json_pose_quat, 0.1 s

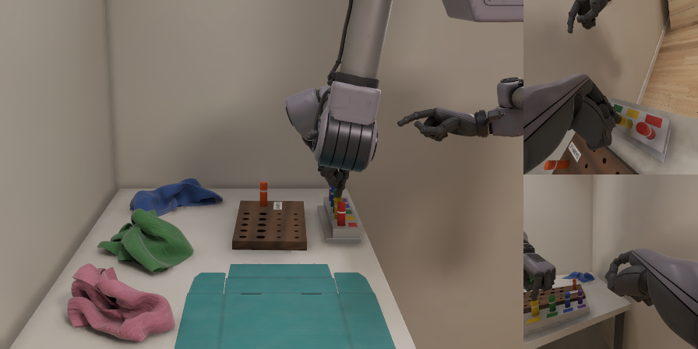R 534 39 175, -15 77 -63, 64 56 53, 0, tips 32 78 94, 26 110 122, 5 40 64, -11 38 59, -27 36 54. L 391 247 94, 1 -1 -100, -76 65 -1, 0, tips 21 -43 81, 20 -42 122, 5 -44 75, -11 -40 66, -27 -37 59. Base. Camera -1130 428 533, 97 -1 -25, -1 -100 0
{"right": {"position": [0.534, 0.039, 0.175], "rotation": [0.211, -0.280, -0.857, -0.378], "gripper": 0.000, "thumb": [0.032, 0.078, 0.094], "index": [0.026, 0.110, 0.122], "middle": [0.005, 0.040, 0.064], "ring": [-0.011, 0.038, 0.059], "little": [-0.027, 0.036, 0.054]}, "left": {"position": [0.391, 0.247, 0.094], "rotation": [0.002, -0.420, 0.907, -0.005], "gripper": 0.000, "thumb": [0.021, -0.043, 0.081], "index": [0.020, -0.042, 0.122], "middle": [0.005, -0.044, 0.075], "ring": [-0.011, -0.040, 0.066], "little": [-0.027, -0.037, 0.059]}, "base": [0.000, 0.000, 0.000]}

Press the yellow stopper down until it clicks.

{"right": {"position": [0.532, 0.039, 0.175], "rotation": [0.212, -0.280, -0.857, -0.377], "index": [0.026, 0.110, 0.121], "ring": [-0.011, 0.037, 0.059], "little": [-0.027, 0.037, 0.054]}, "left": {"position": [0.385, 0.248, 0.085], "rotation": [-0.001, -0.419, 0.908, 0.001], "thumb": [0.021, -0.044, 0.081], "index": [0.021, -0.052, 0.126], "middle": [0.005, -0.043, 0.075]}}
